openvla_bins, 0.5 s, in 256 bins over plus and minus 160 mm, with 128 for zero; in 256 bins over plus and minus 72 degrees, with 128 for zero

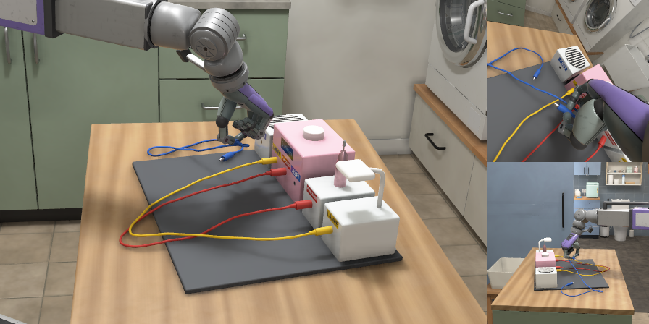R -15 -27 1355, -21 94 29, 74 -4 67, 0, tips 18 37 104, 21 57 103, 7 32 70, -8 28 64, -17 31 56. Base. Camera 675, 4 -90 -44

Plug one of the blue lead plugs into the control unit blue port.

130 135 114 126 178 153 0 128 128 128 128 128 128 128 128 128 128 128 128 128 128 128 128 128 128
